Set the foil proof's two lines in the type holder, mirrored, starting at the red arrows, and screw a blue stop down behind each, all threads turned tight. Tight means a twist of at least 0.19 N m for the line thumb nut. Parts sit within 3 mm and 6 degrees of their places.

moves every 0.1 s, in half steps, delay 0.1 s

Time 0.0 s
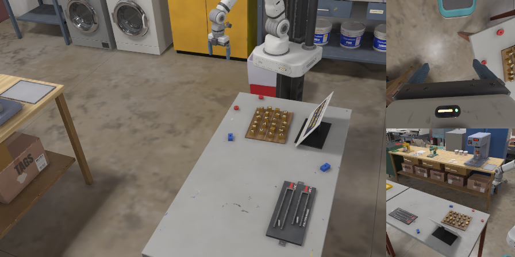C537 R523757741501600500575500434110e589650786

hold
R500494500
R500480500e502482501
R500462500e500464500
R500452500e500452500
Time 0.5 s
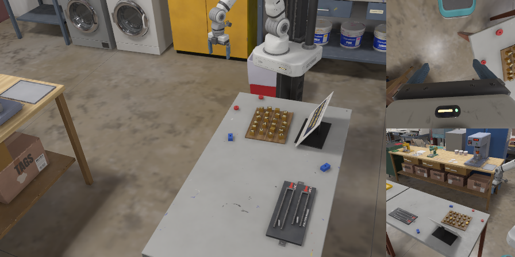C537 R523755741500600500575500434110e589649786

R500454500e500454500
R500464500e497458497
R500480500e497474497
hold
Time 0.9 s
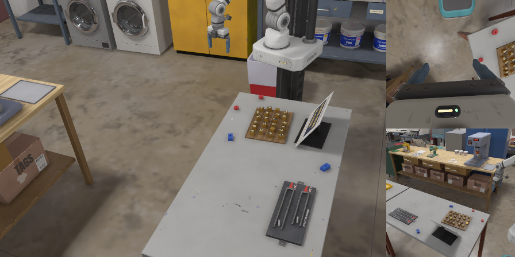C537 R523746741501600500575500434110e589639786

hold
hold
hold
hold
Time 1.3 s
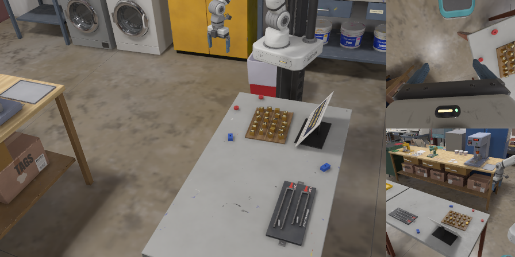C537 R523746741501600500575500434110e588638786

R500500500 B500500497
B500500489
B500500478
R499500502 B500500465
B500500452
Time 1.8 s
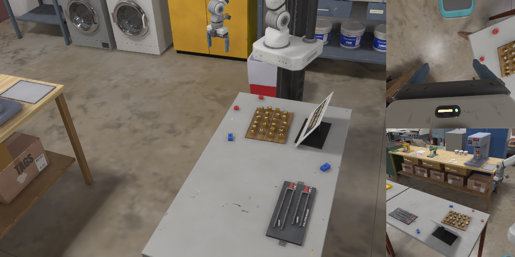C537 R521746743501600500573500432110e588638786

B500499441
R499500502 B500499430
B500498419
B500498409
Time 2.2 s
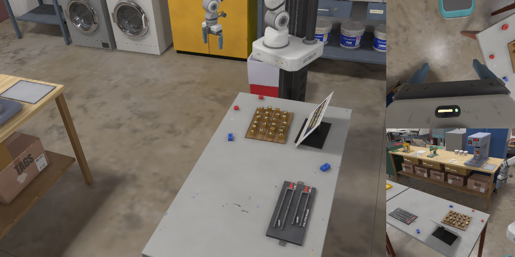C537 R514746756501600500565500424110e586638790

B500497400
R499500502 B500496392
R499500502500502500500 B501495387
B500494382
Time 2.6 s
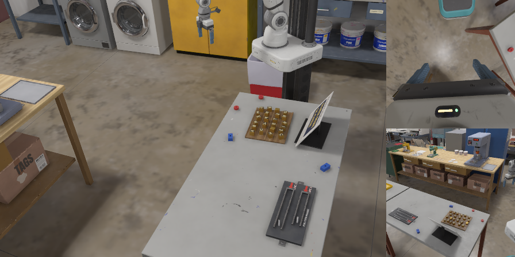C537 R505746778501600500548500413110e582638797

B500493379
R499500502 B500491380
B501489381
R497500501 B501487384
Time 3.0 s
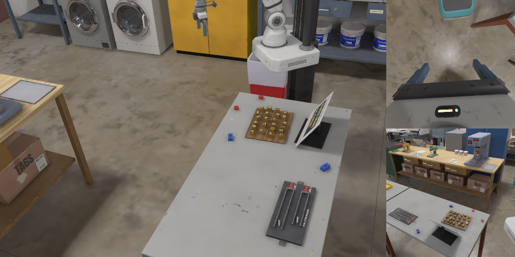C537 R501746807500600500525500403110e580638806

B500488384
B501485390
B502482402
B500484414
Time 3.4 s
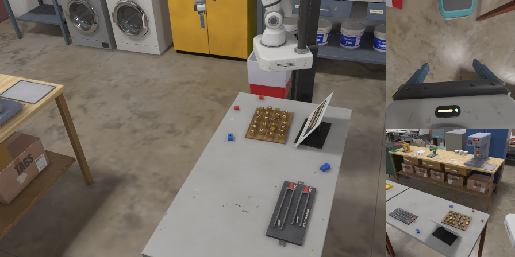C537 R502746837500600500500500400110e579638816

B498484420
R504496493 B499480432
B498479444
B496479451
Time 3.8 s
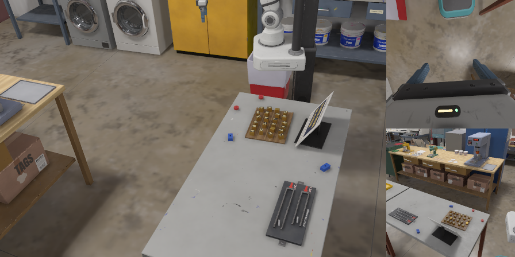C537 R507746857500600499483500401110e579638823

B497478461
R501498498500498500500 B497477473
R497502503
B497477494
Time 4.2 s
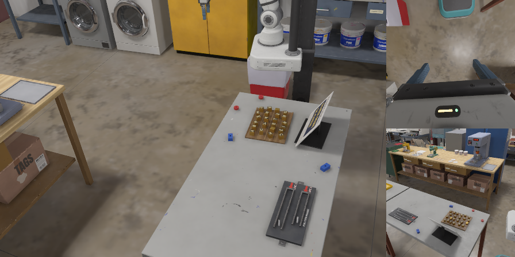C537 R510746866500600499476499403110e580638827

B498476498
R499500502 B500476503
B502476507
R499500497 B505476512
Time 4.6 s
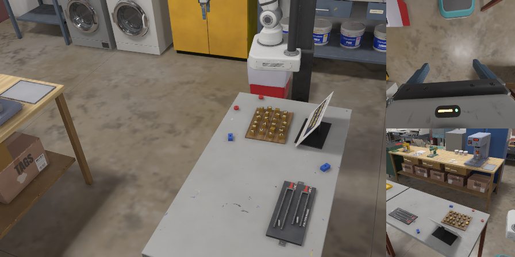C537 R510746867500600499474499403110e579638828

B506476518
B508476524
B510476529
B513477534
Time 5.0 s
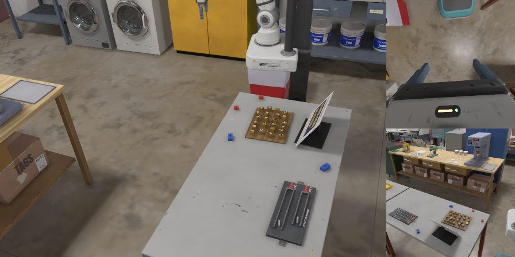C537 R506746868500600499473500404110e575638829

R498500499 B514477539
B516478545
B518479549
B520480552
